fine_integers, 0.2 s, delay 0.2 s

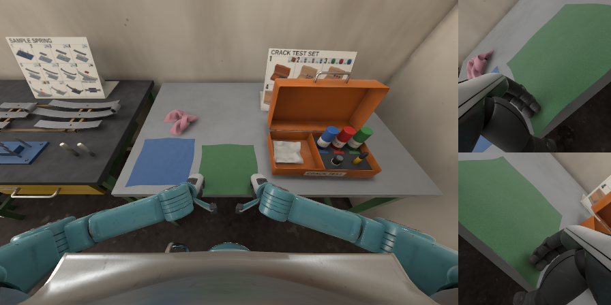R 337 -96 836, -5 0 -100, 100 0 -5, 45, tips 15 16 124, 21 77 125, 4 77 125. L 337 110 836, -5 0 -100, -100 0 5, 45, tips 15 -16 125, 21 -77 125, 5 -77 125. Base. Head 0 54. Camera 126 0 1398, 58 0 -81, 0 -100 0
33703,-9570,83641,-21980,-21909,507,4543,1483,1630,12394,2106,7670,12532,363,7675,12494,33728,10990,83635,21972,-21921,-529,4546,1511,-1650,12471,2096,-7672,12514,454,-7719,12509,0,0,0,12,9479

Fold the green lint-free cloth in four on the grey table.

31516,-9586,83539,-21968,-21894,559,4553,1491,1631,12396,2134,7703,12536,366,7685,12493,31565,11029,83530,21958,-21897,-571,4563,1519,-1660,12473,2096,-7667,12517,354,-7719,12509,-4,-9,0,17,9477
